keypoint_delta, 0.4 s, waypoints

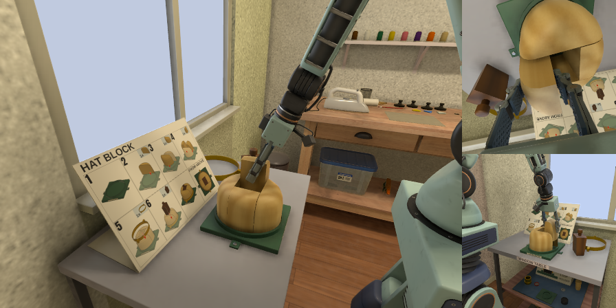R 80 351 627, -35 93 14, -38 0 -93, 56. Base. Camera 496, 1 43 90, 100 -2 0

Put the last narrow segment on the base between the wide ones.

R501549500496499492503500508 B500500500
